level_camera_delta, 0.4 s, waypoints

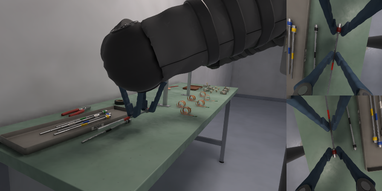R 26 187 754, -16 96 -22, -84 -1 55, 15. L -25 186 678, 11 98 17, 83 0 -55, 4. Camera 1067, 1 18 98, 100 -4 0

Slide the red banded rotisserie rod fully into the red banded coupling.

R500500500500500500485 L507500511500500500496
